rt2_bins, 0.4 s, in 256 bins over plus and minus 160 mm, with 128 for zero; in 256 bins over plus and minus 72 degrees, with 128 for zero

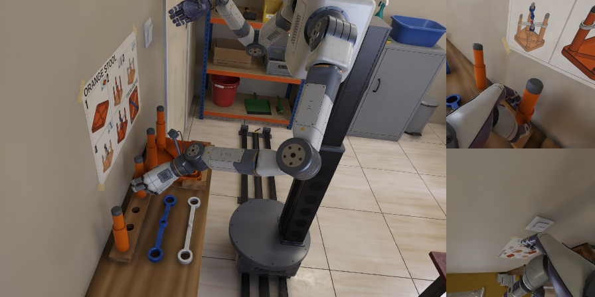R 506 -66 544, -3 99 14, 90 8 -43, 96, tips 15 -12 123, 21 106 124, 4 106 125, -13 107 122, -28 104 102. L 586 353 95, 64 -37 -67, -50 -86 -1, 29, tips 15 -23 124, 24 -67 125, 7 -67 125, -10 -40 62, -21 -39 56. Base. Camera 347 1073 839, -2 -78 -62, -99 -5 10

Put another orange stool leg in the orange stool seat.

0 128 128 128 128 128 128 0 128 128 128 128 128 128 128 128 128 128 128 128 128 128 128 127 128 136 128 128 128 217 128 128 128 128 129 128 128 128 128 128 127 125 127 127 126 128 128 128
